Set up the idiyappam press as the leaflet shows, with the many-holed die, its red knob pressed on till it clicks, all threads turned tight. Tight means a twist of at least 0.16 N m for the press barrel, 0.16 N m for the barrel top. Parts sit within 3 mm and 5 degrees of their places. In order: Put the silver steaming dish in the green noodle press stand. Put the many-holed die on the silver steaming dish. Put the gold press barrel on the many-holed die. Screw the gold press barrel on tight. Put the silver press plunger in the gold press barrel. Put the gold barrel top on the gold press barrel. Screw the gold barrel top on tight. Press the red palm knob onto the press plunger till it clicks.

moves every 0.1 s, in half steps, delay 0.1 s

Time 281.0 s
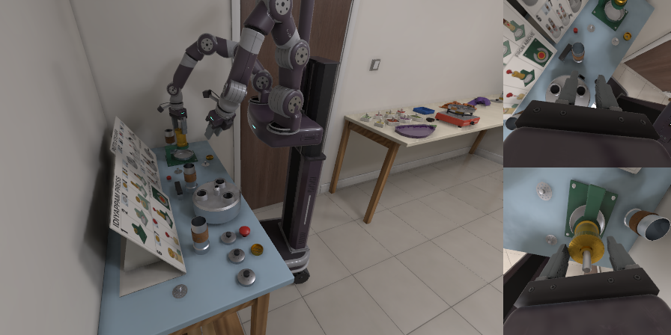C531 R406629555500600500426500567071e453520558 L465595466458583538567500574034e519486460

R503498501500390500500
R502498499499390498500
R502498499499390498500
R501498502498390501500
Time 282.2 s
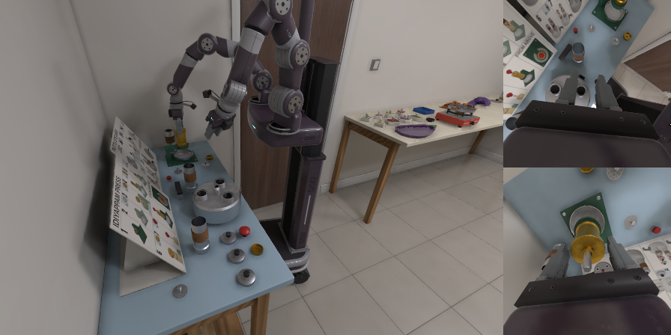C531 R406628555500600500530500405071e453520558 L465595466458583538567500574034e519486460

R502498499500390500500
R500498500500388500500
R501498502500390500500
R503498501500390500500
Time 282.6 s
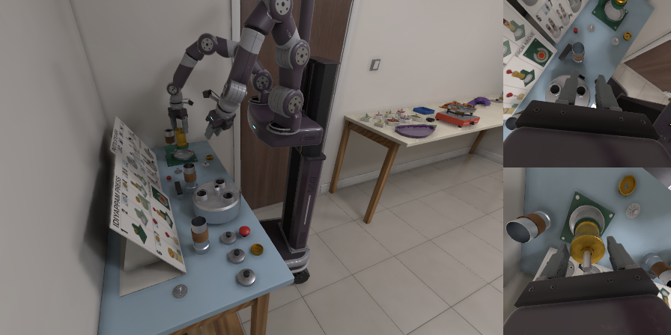C531 R406628555500600500591500458071e453520558 L465595466458583538567500574034e519486460

R503498501500390500500
R502498499500390500500
R502498499500390500500
R502498499500390500500
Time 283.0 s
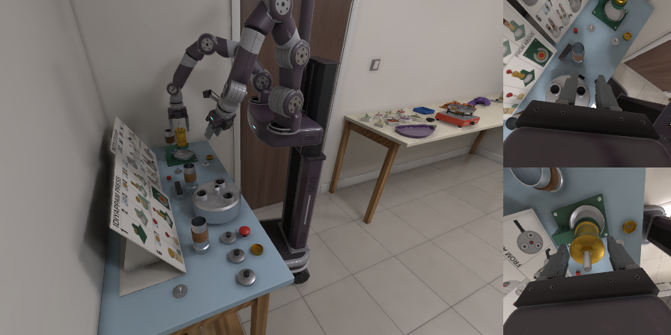C531 R406628555500600500592500539071e453520558 L465595466458583538567500574034e519486460

R503498501500390500500
R503498501498390501500
R503498501498396501500
R502498499500436500500
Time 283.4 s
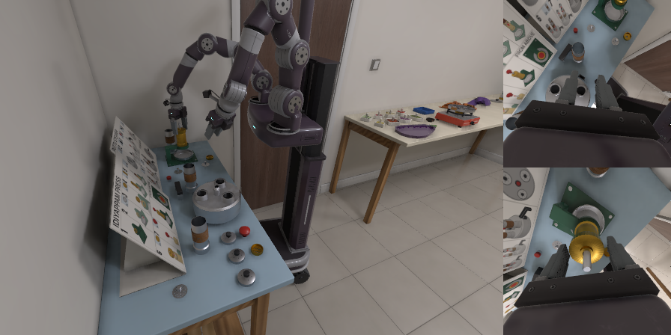C531 R406628555500600500533500594071e453520558 L465595466458583538567500574034e519486460

R502498499500478500500
hold
hold
R501498502500502500474
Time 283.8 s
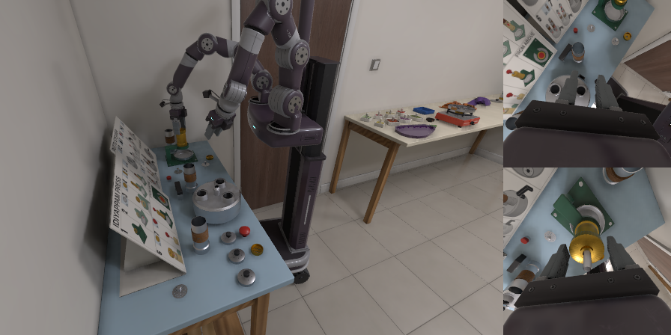C531 R406628555500600500515500599071e453520558 L465595466458583538567500574034e519486460

R501498502500510500500
R503498501500548500500
R503498501500588500500
R503498501500606500500
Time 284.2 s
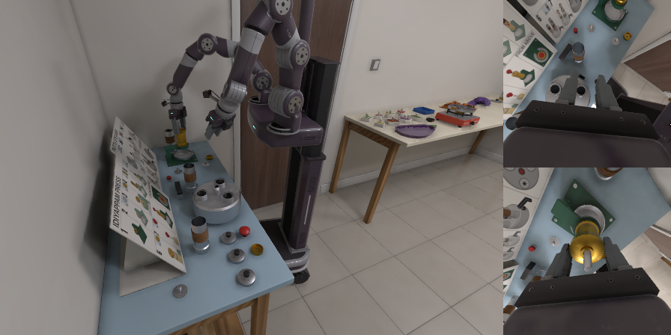C531 R406628555500600500539500592059e453520558 L465595465458583538567500574034e519486460

R503498501502610499500
R503498501502612499500
R503498501502610499500
R503498501502610499500
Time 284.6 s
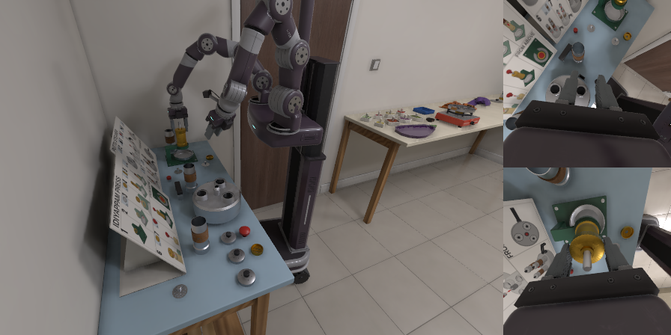C531 R406628555500600500590501543059e453520558 L465595466458583538567500574034e519486460

R503498501502610499500
R503498501502610499500
R503498501502610499500
R503498501502610499500
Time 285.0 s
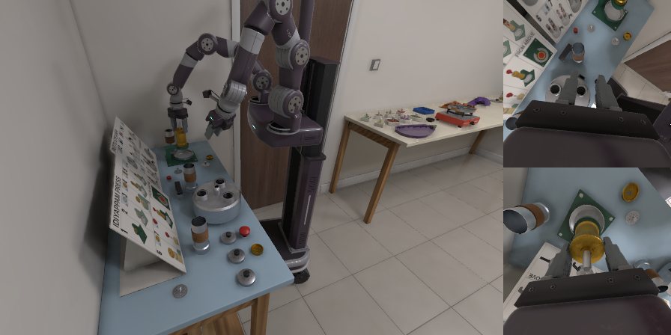C531 R406628555499600500593500462059e453520558 L465595466458583538567500574034e519486460

R503498501500610500500
R503498501500610500500
R503498501500612500500
R503498501500612500500
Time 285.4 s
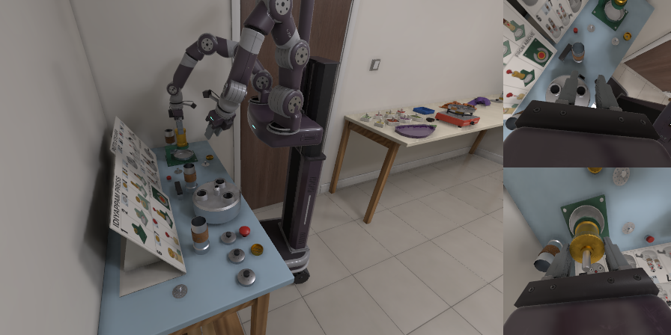C531 R406628555500600500534500406059e453520558 L465595466458583538567500574034e519486460

R503498501502610499500
R503498501502610499500
R503498501500610500500
R503498501502610499500
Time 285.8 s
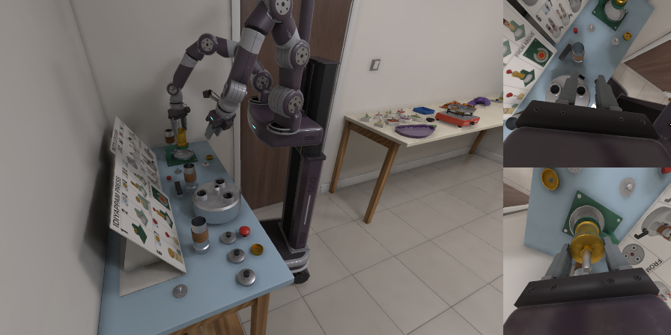C531 R406628555499600500444499417059e453520558 L465595466458583538567500574034e519486460

R503498501502610499500
R503498501502610499500
R503498501502610499500
R503498501502610499500
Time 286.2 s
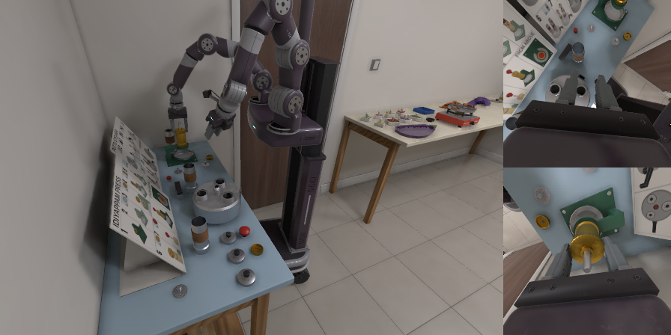C531 R406628555499600500401499486059e453520558 L465595466458583538567500574034e519486460

R503498501500610500500
R503498501500612500500
R503498501500610500500
R503498501500610500500
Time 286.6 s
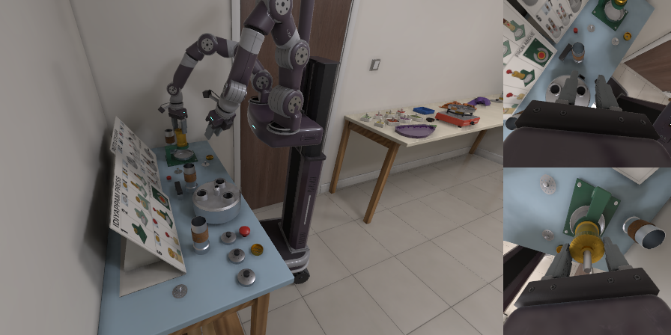C531 R406629555499600500423500564059e453520558 L465595466458583538567500574034e519486460

R503498501500604500500
R503498501500564500500
R503498501500522500500
hold
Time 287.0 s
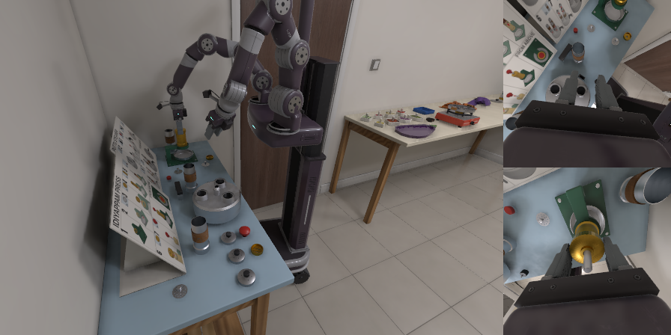C531 R406629555499600500473500596059e453520558 L465595466458583538567500574034e519486460

hold
R503498501500500500512
R503498501500490500500
R503498501499452498500
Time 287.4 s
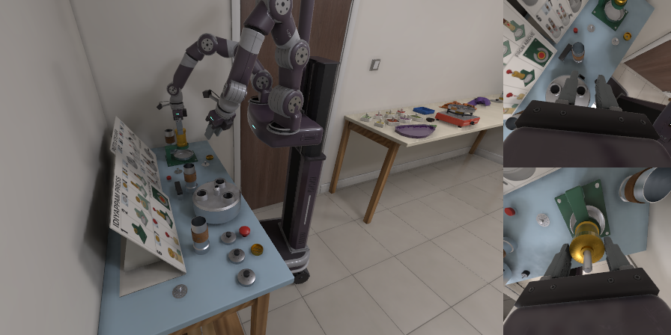C531 R406629555499600500472500596071e453520558 L465595466458583538567500574034e519486460

R501498502500412500500
R501498502500394500500
R502498499500390500500
R502498499500388500500
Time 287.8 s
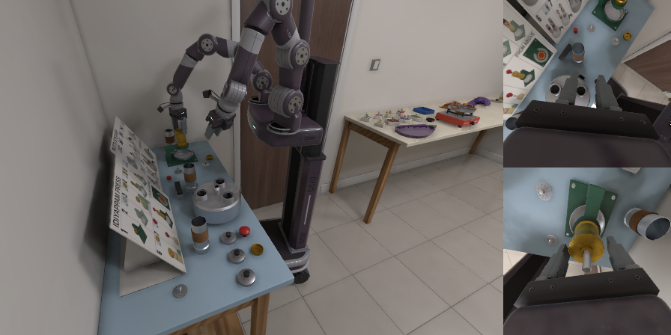C531 R406629555500600500420500560071e453520558 L465595466458583538567500574034e519486460

R502498499500388500500
R503498501497390499500
R503498501497390499500
R501498502500390500500
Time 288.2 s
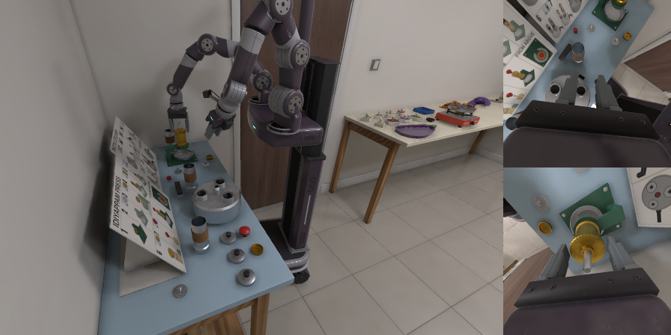C531 R406629555500600500400500490071e453520558 L465595466458583538567500574034e519486460

R502498499500390500500
R502498499500390500500
R502498499500390500500
R503498501500390500500
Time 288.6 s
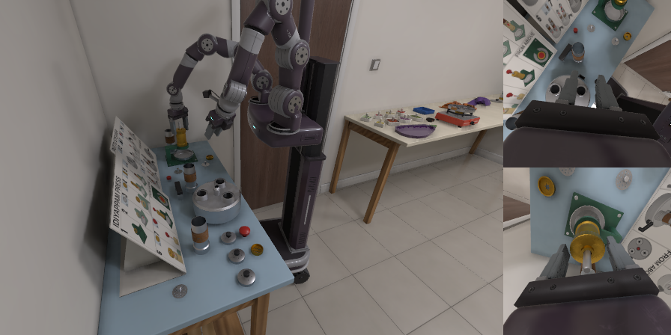C531 R406629555500600500449500414071e453520558 L465595466458583538567500574034e519486460

R503498501500388500500
R501498502499390498500
R500498500499390498500
R502498499498390501500
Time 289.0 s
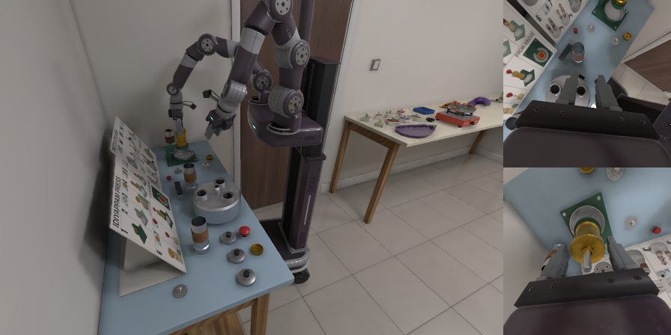C531 R406628555500600500530500405071e453520558 L465595466458583538567500574034e519486460

R502498499498390501500
R503498501500390500500
R503498501500388500500
R503498501500388500500
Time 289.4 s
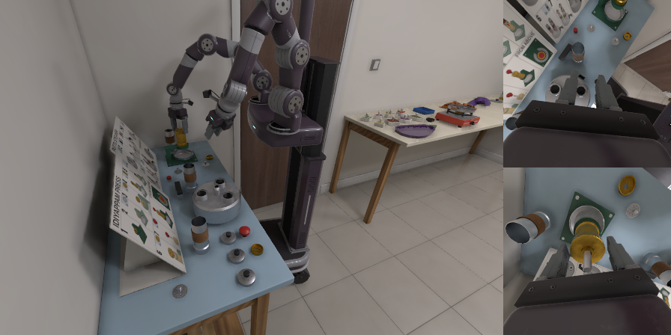C531 R406628555500600500591500458071e453520558 L465595466458583538567500574034e519486460

R502498499500390500500
R502498499498390501500
R503498501498390501500
R503498501500390500500
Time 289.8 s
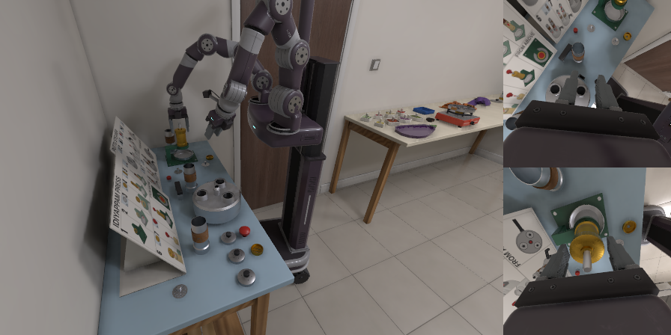C531 R406628555500600500592500540071e453520558 L465595466458583538567500574034e519486460

R500498500500390500500
R500498500498390501500
R503498501498398501500
R503498501500436500500
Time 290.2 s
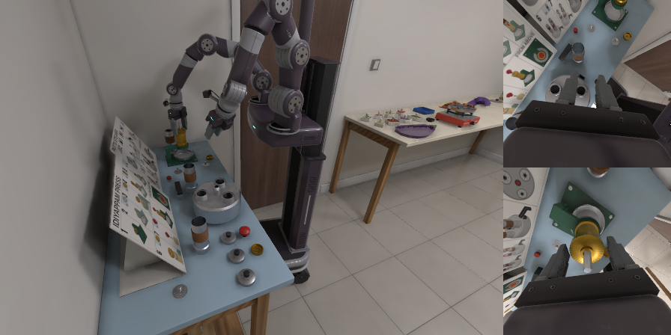C531 R406628555500600500533500594071e453520558 L465595466458583538567500574034e519486460

hold
R502498499500496500500
hold
hold
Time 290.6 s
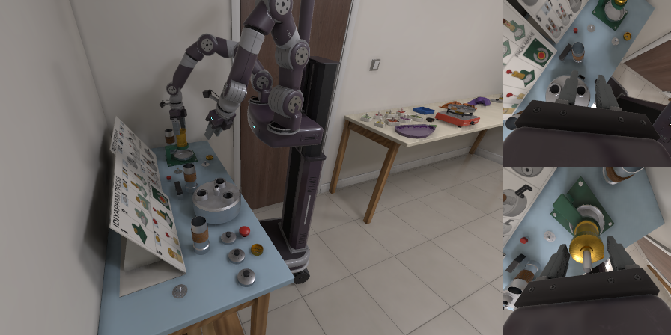C531 R406628555500600500514500599071e453520558 L465595466458583538567500574034e519486460

R503498501501502502474
R503498501501510502500
R502500499500544500500
R503500501500582500500
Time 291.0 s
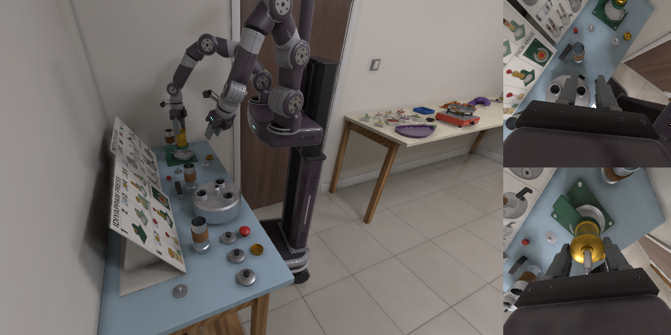C531 R406628555500600500521500598059e453520558 L465595465458583538567500574034e519486460

R503500501500600500500
R501500502500604500500
R501500502500602500500
R503500501500602500500
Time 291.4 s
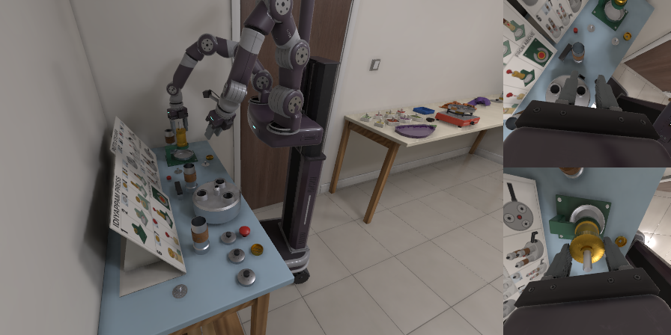C531 R406629555500600500576500565059e453520558 L465595466458583538567500574034e519486460

R503500501500602500500
R503500501500602500500
R503500501502602499500
R503500501502604499500
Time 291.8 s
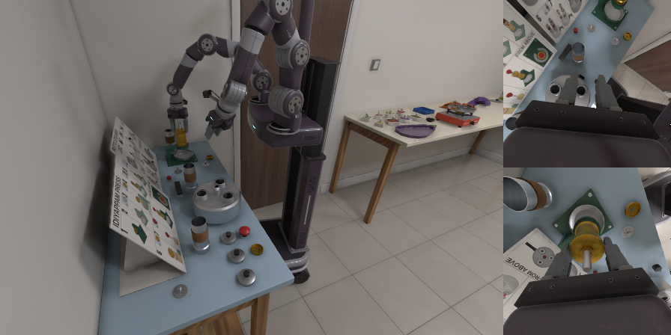C531 R406629555500600500599500484059e453520558 L465595466458583538567500574034e519486460

R503500501502604499500
R503500501500602500500
R503500501500602500500
R503500501502602499500
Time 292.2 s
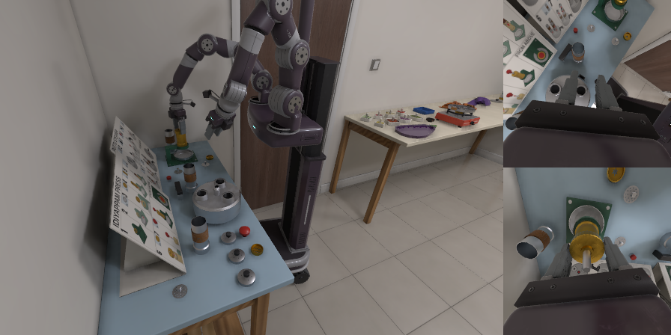C531 R406629555500600500559500419059e453520558 L465595466458583538567500574034e519486460

R503500501502602499500
R503500501502602499500
R503500501502602499500
R503500501502602499500
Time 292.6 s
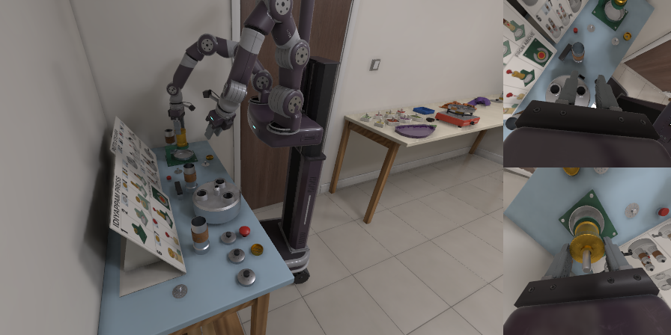C531 R406629555500600499486499401059e453520558 L465595466458583538567500574034e519486460

R503500501502602499500
R503500501502602499500
R503500501502602499500
R503500501502602499500
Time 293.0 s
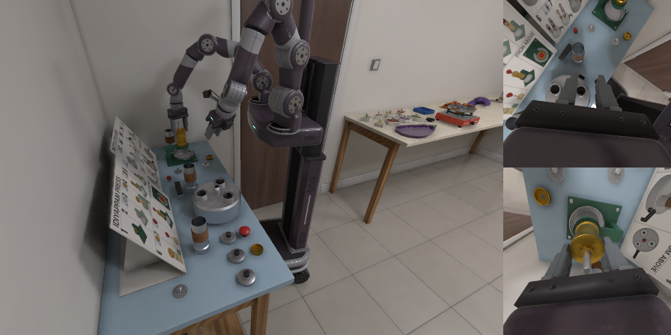C531 R406629555499600499421499439059e453520558 L465595466458583538567500574034e519486460

R503500501502602499500
R503500501502602499500
R503500501501604497500
R503500501501600497500
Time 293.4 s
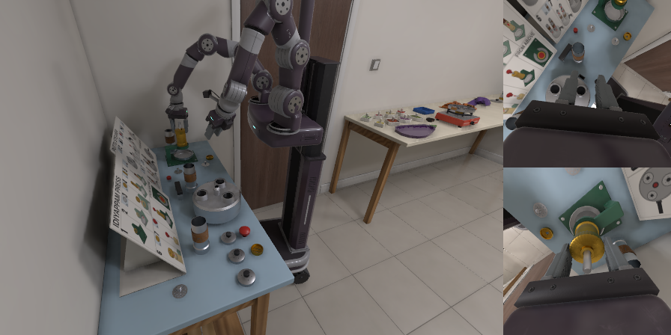C531 R406629555499600500401499512059e453520558 L465595466458583538567500574034e519486460

R503500501501582497500
R503500501499564498500
R503498501499558498500
R503498501499554498500
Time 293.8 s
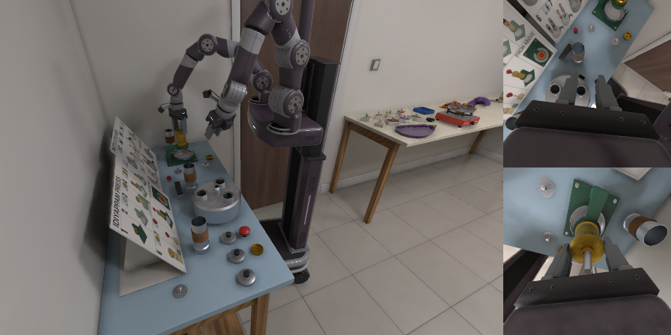C531 R406629555499600500424499565059e453520558 L465595465458583538567500574034e519486460

R503498501499544498500
R503498501499534498500
R503498501499528498500
R503498501499526498500
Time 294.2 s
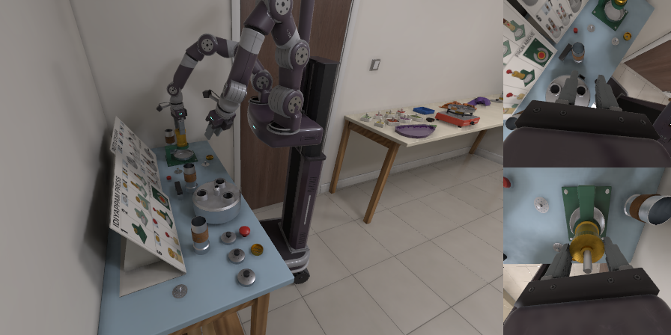C531 R406629555499600500445499584059e453520558 L465595466458583538567500574034e519486460

R503498501499518498500
hold
hold
R503498501500502500516
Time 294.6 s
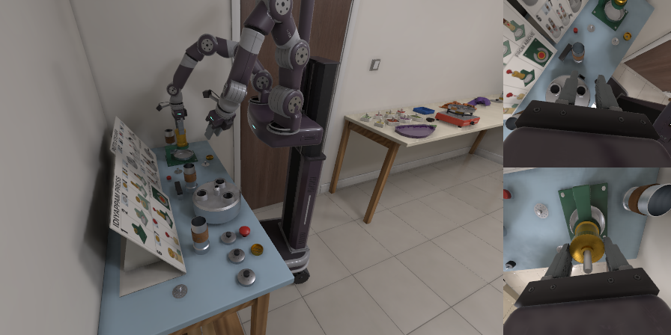C531 R406629555500600500455500590059e453520558 L465595466458583538567500574034e519486460

hold
hold
hold
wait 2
R503480503 L510512487500494500500
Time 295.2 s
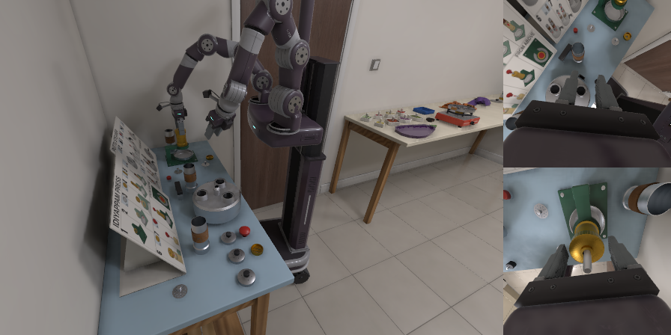C531 R406629555500600500456500590075e453520558 L465595466458583538567500574034e519486460

R510460507498500501500 L518528472500486500500
R530448518495498509500 L528546455500478500500
R551444532490498517500 L537560440498474501500
R566446541488498523500 L542566431498470501500
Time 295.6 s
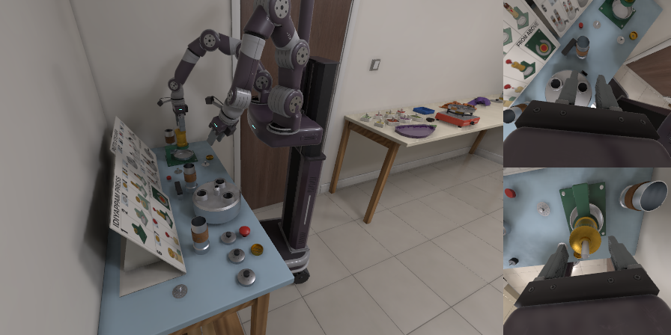C531 R409622557497600499456500590075e458514560 L468601460455583534560499580034e518489456

R570452545488500523500 L545566430498468501500
R571454547488500523500 L545564428497468499500
R571454547488498523500 L544562426497468499530
R571454547488498523500 L547562424499468498500
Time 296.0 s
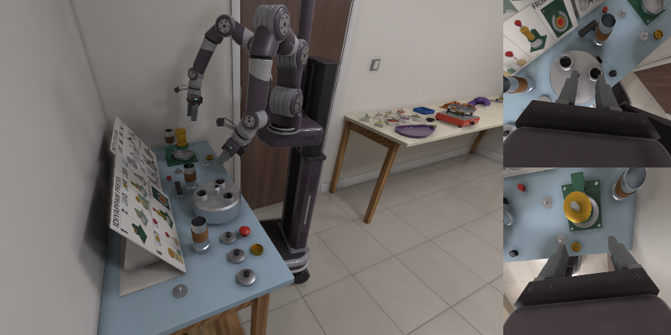C531 R421613565481598490455500589075e476500568 L477614447449582525543499590034e517500443

R573454546488498523500e597472516 L548560422497468497500
R573454546488498523500e585472510 L548558422497468497500
R569456546488500523500 L549558424497468499500
R558462538488500518500e555482502 L547562424497468499500
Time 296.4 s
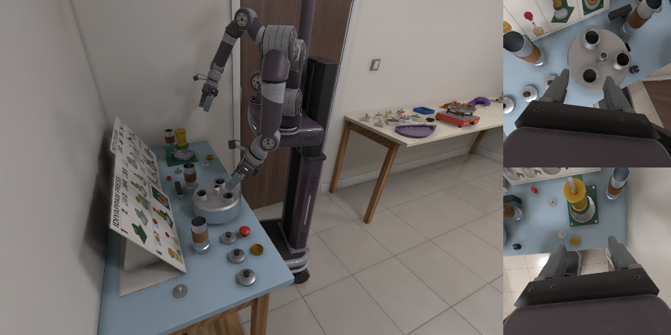C531 R438601577462590480454500589075e498494571 L487629429444582511518499598064e523512429

R545470528491498515500e527480506 L545566428498470496500
R526482519495498509500e509484509 L539572435498468496500
R514492511497500503500e503490507 L534576443497466499500
R507496506e496492506 L524568461497470499500
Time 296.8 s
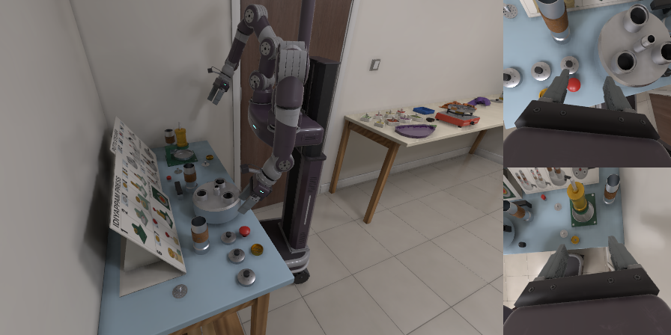C531 R448594583451583474453500588075e507491571 L497643414443582499496499600064e531526419

R504498505 L514554476498476496500
L508534488498482496500
L503520497497490499500
L501508497497494499500
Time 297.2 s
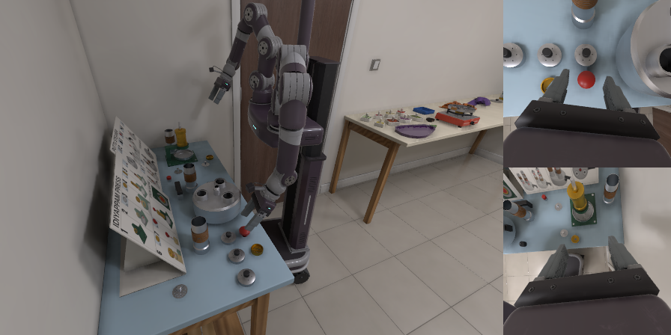C531 R449593584451583474453500588075e507490572 L500656408445583488478499598064e533538416

L500504500
hold
hold
hold
